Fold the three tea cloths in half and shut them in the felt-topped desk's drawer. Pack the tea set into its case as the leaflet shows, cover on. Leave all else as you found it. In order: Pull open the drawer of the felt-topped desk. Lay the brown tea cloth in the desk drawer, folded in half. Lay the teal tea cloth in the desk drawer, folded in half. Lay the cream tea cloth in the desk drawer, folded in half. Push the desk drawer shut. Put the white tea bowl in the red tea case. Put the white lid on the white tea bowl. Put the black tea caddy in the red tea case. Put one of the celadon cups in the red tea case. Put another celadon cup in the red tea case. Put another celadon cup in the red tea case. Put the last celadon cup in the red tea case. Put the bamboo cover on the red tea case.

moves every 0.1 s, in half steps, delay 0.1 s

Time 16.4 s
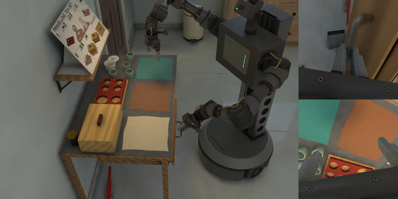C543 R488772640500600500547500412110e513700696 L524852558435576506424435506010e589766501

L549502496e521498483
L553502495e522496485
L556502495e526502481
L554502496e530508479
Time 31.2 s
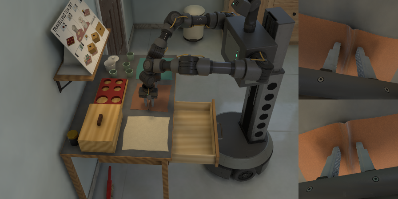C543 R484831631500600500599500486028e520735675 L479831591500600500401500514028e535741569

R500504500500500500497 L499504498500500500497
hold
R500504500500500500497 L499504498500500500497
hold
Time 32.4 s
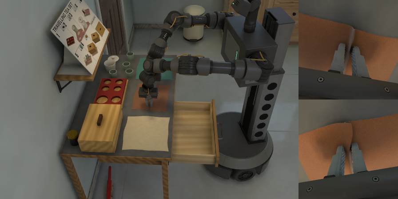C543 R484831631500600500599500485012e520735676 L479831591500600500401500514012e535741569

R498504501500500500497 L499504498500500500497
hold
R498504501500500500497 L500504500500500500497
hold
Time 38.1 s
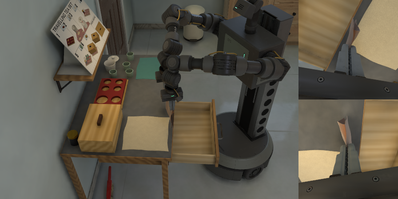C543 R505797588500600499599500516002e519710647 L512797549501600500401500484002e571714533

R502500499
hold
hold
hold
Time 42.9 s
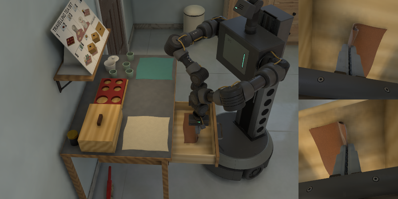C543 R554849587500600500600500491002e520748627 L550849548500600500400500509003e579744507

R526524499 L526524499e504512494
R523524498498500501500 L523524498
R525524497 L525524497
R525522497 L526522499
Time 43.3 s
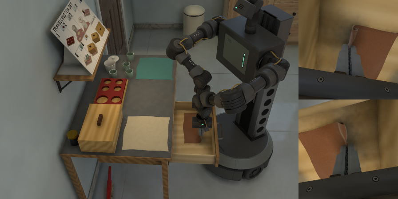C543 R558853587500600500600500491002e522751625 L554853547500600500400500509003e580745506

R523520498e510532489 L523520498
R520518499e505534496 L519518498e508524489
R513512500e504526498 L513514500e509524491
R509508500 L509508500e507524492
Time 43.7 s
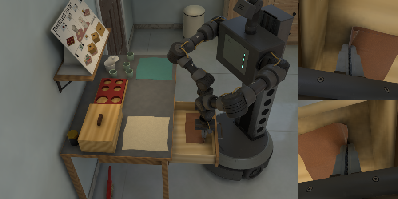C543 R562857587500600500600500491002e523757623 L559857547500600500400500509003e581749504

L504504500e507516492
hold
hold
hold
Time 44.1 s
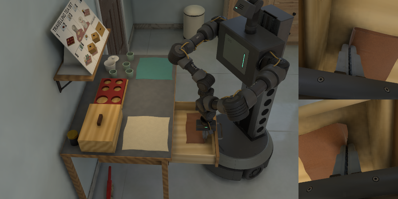C543 R563857587500600500600500491002e524759623 L560858547500600500400500509003e583753502

R500500500500500500518 L500500500500500500518
hold
hold
hold
hold
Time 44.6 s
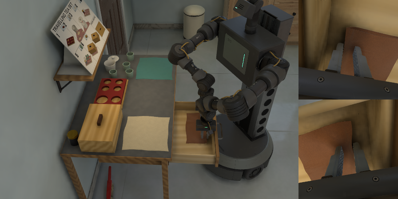C543 R563857587500600500600500491020e524759623 L560858547500600500400500509021e583753502

hold
R503498501 L501496502
R503494501 L503492501
R505486502 L504486500498502501500
R507480501502500499500 L504478500
R506468499 L505466502
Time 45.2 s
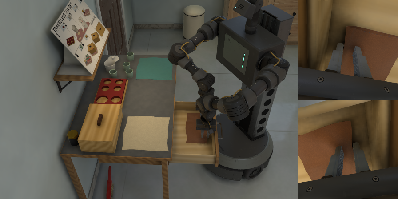C543 R564856587500600500600500491020e524757622 L560856547500600500400500509021e583751502

R506456499 L504456500
R503444501 L502444499499500498500
R498436501 L500438500
R489434501500498500500 L490432503500498500500
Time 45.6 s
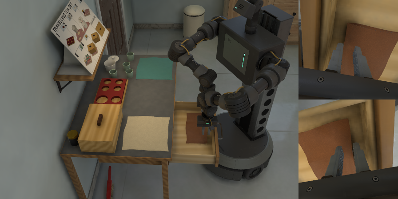C543 R565847587500600500600500491020e523750623 L561846547500600500400500509021e585743502

R475434503 L479434503500496500500e503442510
R457434503500494500500 L464434504500496500500
R440434504500492500500e474440543 L452434506499494498500
R430436507500492500500e478436546 L442434508500492500500
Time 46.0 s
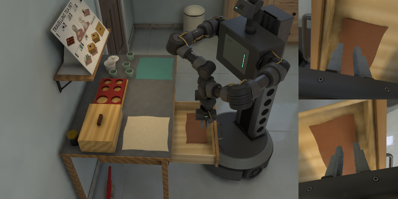C543 R560835587500600500600500493020e521742627 L557835547500600500400500508021e585735503

R427436506500492500500e487420546 L437434508500490500500
R425434505500492500500e491422546 L439434507500490500500
R427432504500492500500 L439436507500492500500
R430436507500492500500 L441438506500492500500
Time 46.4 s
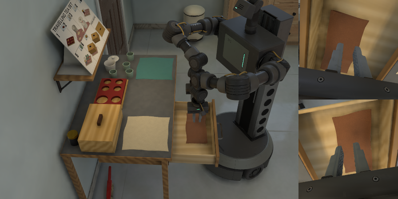C543 R544820588500600500600500499020e517724639 L544820549500600499400500501021e582724510

R434442505500492500500 L445442506500492500500
R447456505500494500500 L458454505500494500500
R466470503500496500500 L470468503
R483484502 L487486500500498500500
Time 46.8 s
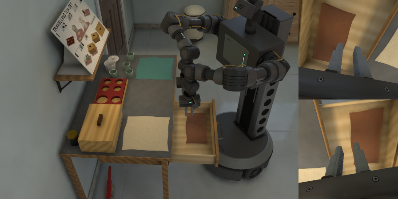C543 R533810589500600500600500504020e516719644 L535810550500600500400500496021e580720515

L496496500
R500500500
L500500500
hold
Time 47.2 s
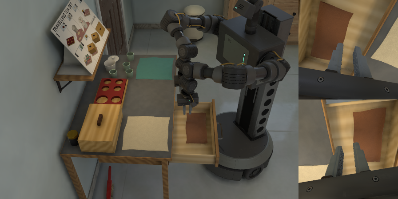C543 R531808590500600500600500505020e516718646 L533808550500600500400500495021e580719516

B500500497
B500500489
B500500477
L499500503 B500500465
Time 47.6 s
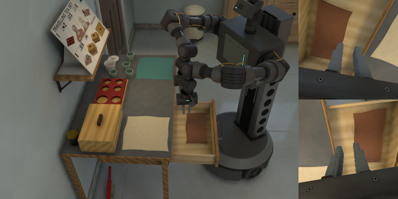C543 R530809591500600500600500503020e516718647 L531808552500600500400500497021e578719517

B500500454
R499500503 L498500505 B500500445
R499500503 B500500436
B500500429
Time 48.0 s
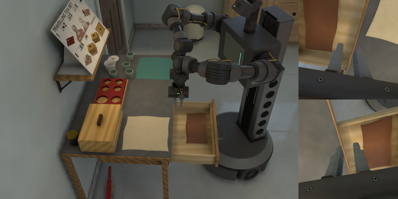C543 R524809610500600500599500486020e519718668 L518808571500600500401500514021e558719529

B500500424
B500500421
R501498502 L500498500 B500500419
B500500421
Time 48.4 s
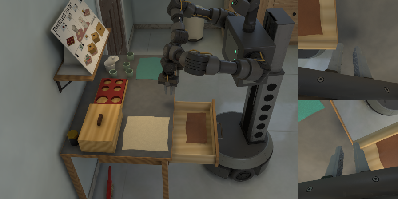C543 R521809637500600500593500464020e530718694 L507808600500600500407500537021e535719550

B500500424
R502500499 B500500427
B500500434
B500500443
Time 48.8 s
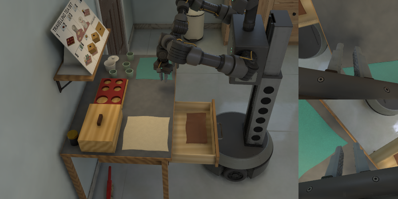C543 R524809662500600500583500445020e545718716 L502808629500600499417500556021e519719574

B500500452
L501500497 B500500462
R499500498 B500500473
R498500496 B500500485
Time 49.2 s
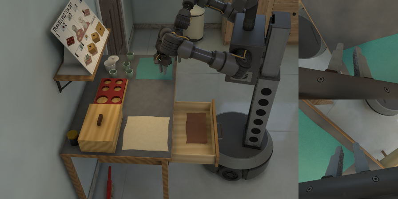C543 R527809674500600500577500436020e553718725 L502808644500600499423500564021e514719586

L500500496
hold
hold
hold
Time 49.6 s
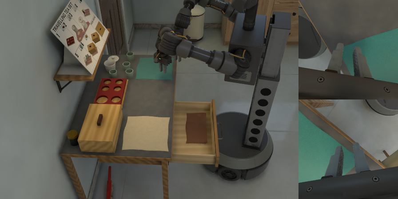C543 R528809676500600500575500434020e556718727 L502808646500600500425500566021e512719589

hold
R494502505500496500530 L497502504500496500530
R484504512500492500500 L493504508500492500500
R468510526500484500500 L488510517500484500500
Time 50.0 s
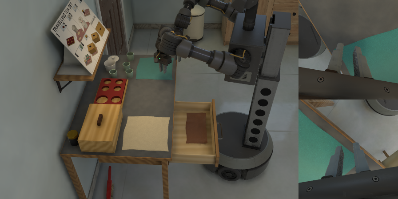C543 R527809676500600500577500436022e555718727 L502809646500600500423500564021e512719589

R456514537500478500500 L484514526500478500500
R443518547500472500500 L480518532500472500500
R437518553500470500500 L477520535500468500500
R432520557501466502500 L473522537500466500500
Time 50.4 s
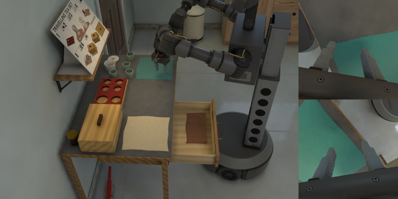C543 R518812684501600500586499449050e555720728 L498811651500600500414501551051e512722594

R432520557501466502500 L473522537501466502500
R430522558501466502500e491514486 L473522537501466502500
R431520555500466500500e490514480 L473520537501466502500
R434522552501466502500 L475522536500468500500
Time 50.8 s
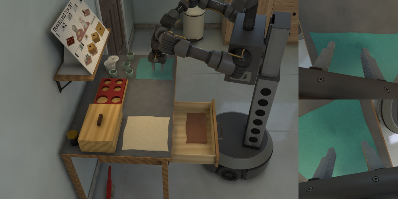C543 R504816695501600500595499470050e554723727 L493816659500600500405500530051e512727602

R438524547501470502500 L476524534500472500500
R450530539501476502500e482546482 L480532527500476500500
R460534528501484502500e484552485 L481534520501482502500
R474540515500490500500e487554491 L486538511
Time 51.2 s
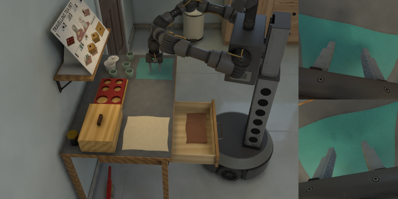C543 R493821704500600500599500489050e551729722 L489821665501600500401501512051e513733611

R484540508 L489538505
R492534502 L494534501500500500500
R496528500 L496528500
R498520501 L497520499
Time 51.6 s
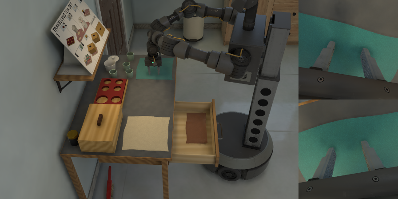C543 R490829706501600500600499492050e548739719 L486829666500600500400500509051e513740614

R500512500 L500514500
R500508500 L500508500
hold
hold
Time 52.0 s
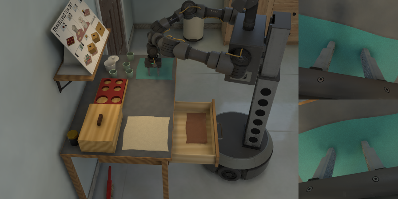C543 R490831706500600500600500491050e548740720 L486831666500600500400500509051e513741614

R500504500500500500497 L500506500500500500497
R500504500500500500496
R500504500500500500508
R499504498500500500497 L500504500500500500497
hold
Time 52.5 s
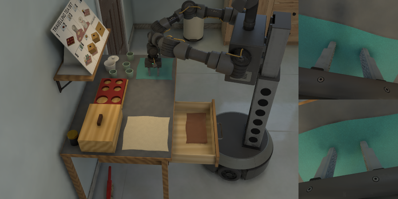C543 R490831706500600500600500491047e548740720 L486831666500600500400500509048e513741614

L500506500500500500497
R500504500500500500497
L500504500499500498497
R500504500500500500497
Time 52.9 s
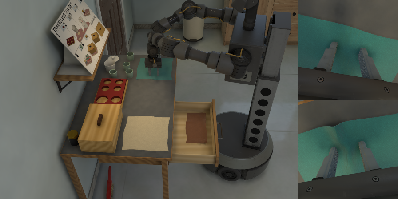C543 R490831706500600500600500492041e548740720 L486831666500600500400500509040e513741614

L500506500500500500497
R500504500500500500497
L502504499500500500497
R498504501500500500497
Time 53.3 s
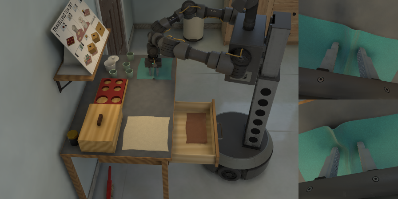C543 R490831705500600500600500492036e548740720 L486831666500600500400500509035e513741614

L500506500500500500497
R500504500500500500497
L499504498499500498497
R498504501500500500497
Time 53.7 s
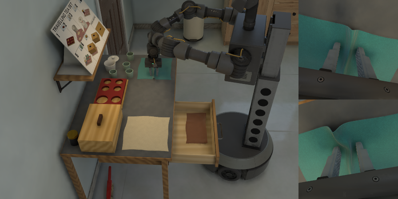C543 R490831705500600500600500492030e548740720 L486831666500600500400500509029e513741614

L500506500500500500497
R500504500500500500497
L500504500500500500497
R500504500500500500497
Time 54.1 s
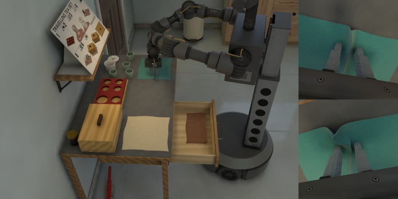C543 R490831705500600500600500492024e548740720 L486831666500600500400500509026e513741614

L500506500499500498497
R498504501500500500497
L500504500500500500497
R500504500500500500497
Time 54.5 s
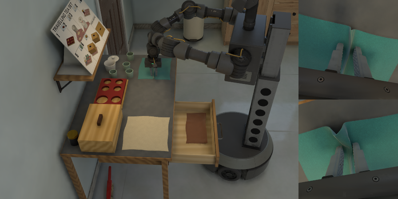C543 R490831705500600500600500492019e548740720 L486831666500600500400500509021e513741614

L502506499500500500497
R500504500500500500497
L500504500499500498497
R498504501500500500497
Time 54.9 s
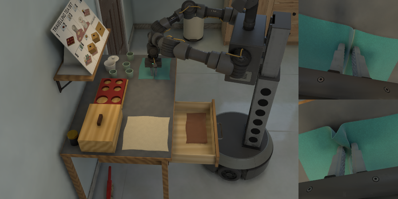C543 R490831705500600500600500492014e548740720 L486831666499600500400499509015e513741614

L500506500500500500497
R500504500500500500497
L502504499500500500497
R500504500500500500497
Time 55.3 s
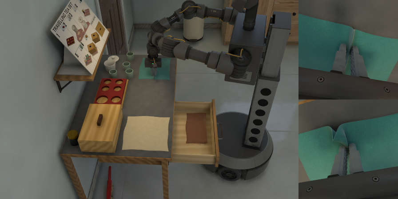C543 R490831705500600500600500492006e548740720 L486831666500600500400500509005e513741614

L499506498499500498497
hold
hold
hold
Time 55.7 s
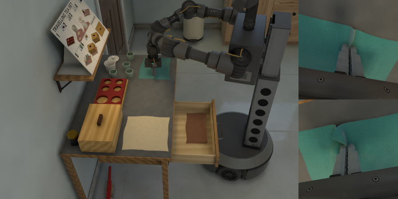C543 R490831705499600500600501492002e548740720 L486831666500600500400500509002e513741614

hold
R498500501 L500500500500500500508
R498494501 L500494500
R500484500 L500484500
R503474501 L502474499
R503464501 L502464499
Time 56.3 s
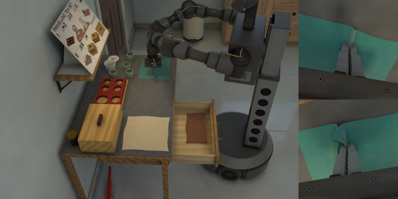C543 R490829705500600500600500492002e548738720 L486829666500600500400500509003e513739614

R500458500 L502460499
R500458500 L499458498
R500458500 L499458498e508464503
R500458500 L500456500e511458499
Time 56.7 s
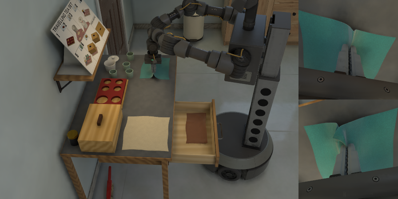C543 R490822706499600500600501492002e549734720 L486822666500600500400500509003e513736613

R500458500 L500458500e512456503
R500458500 L500458500
R502458499 L502460499
R504460500 L504460500
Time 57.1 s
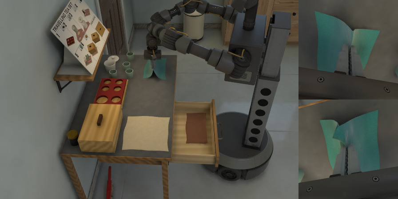C543 R490813705499600500600501492002e550728719 L486813666500600500400500509003e516726613

R511462499 L510460497
R520462499 L519462498e511464490
R530464499 L530466497e512458488
R539466497 L539466497e510460484
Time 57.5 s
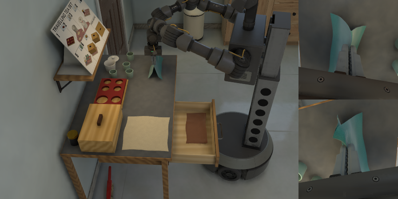C543 R491806705499600500600501492002e552724721 L488806666500600500400500509003e517722612

R543470497 L543468497e507468481
R541474498 L542474495
R537478498 L536478496
R528482498 L527482496
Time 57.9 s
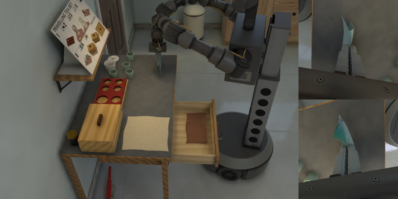C543 R499800705499600500600501492002e556717728 L496800665500600500400500509003e519715609

R519488498 L517488498
L508494498
hold
hold
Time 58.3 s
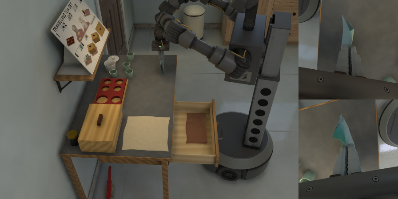C543 R503797704499600500600501492002e558715732 L500797665500600500400500509003e519713607

hold
hold
hold
hold
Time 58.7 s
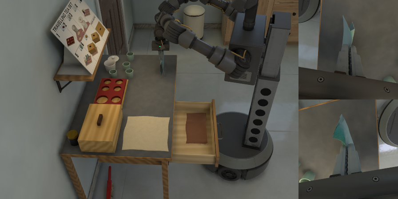C543 R503797704500600500600500492002e558715732 L500797664500600500400500509003e519713607

hold
hold
B500500501
B500500507
B500500518
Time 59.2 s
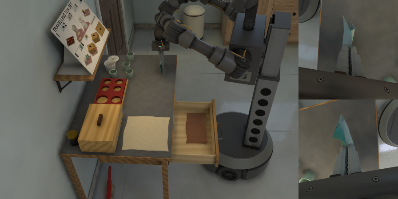C543 R503797704500600500600500492002e558715731 L500797664500600500400500509003e519713607

B500500531
L500500496 B500500542
R500500496 B500500552
R500500496502500499500 L500500496 B500500560
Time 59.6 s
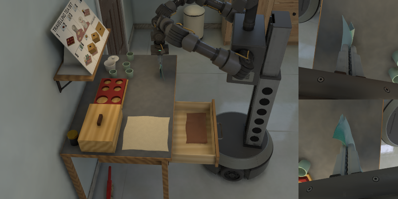C543 R496797688500600500600500504002e547715721 L497797648500600500400500497003e523713593

B500500568
R499498498 L501500497500498500500 B500500573
B500500578
B500500579
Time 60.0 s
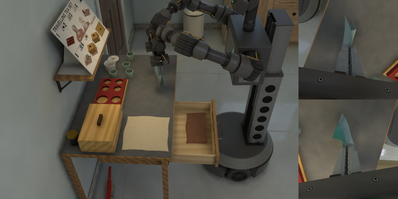C543 R488797656500600500597500525002e531715699 L498797618500600500403500475003e535713569

L502498499 B500500580
B500500578
R502500499 B500500574
B500500570
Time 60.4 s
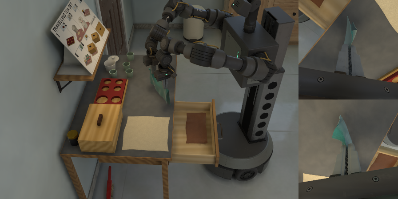C543 R488797621500600500589500546002e520715673 L506797586500600500412500453003e553713548

B500500564
B500500556
R499498503 L499500503 B500500547
B500500536
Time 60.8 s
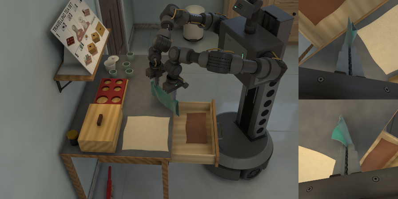C543 R492797598500600500580500559002e516715657 L516797566500600500420500440003e566713537

R498500505 B500500524
B500500512
R498500505 L497500504
hold
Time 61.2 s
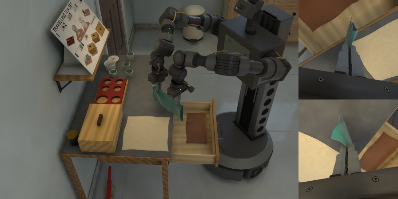C543 R494797590500600500577500564002e514715648 L520797559500600500424500435003e574713532

hold
hold
hold
hold
